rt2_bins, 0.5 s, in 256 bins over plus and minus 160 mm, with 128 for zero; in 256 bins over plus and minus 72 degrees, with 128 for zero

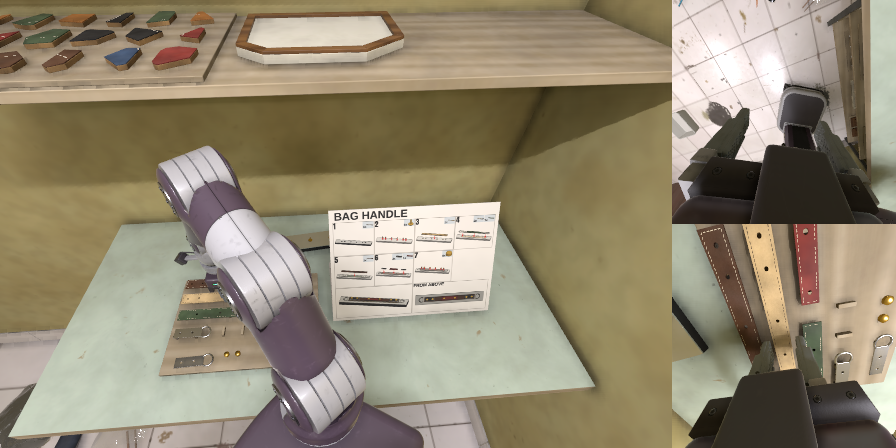R 425 -346 51, 0 0 -100, -51 86 0, 33. L 381 218 182, 0 0 -100, 0 -100 0, 94. Base. Head -64 47. Camera -22 -72 784, 30 -62 -73, -90 -44 0

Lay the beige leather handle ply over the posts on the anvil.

0 127 125 113 128 128 127 165 128 128 128 128 128 128 0 128 128 128 128 128
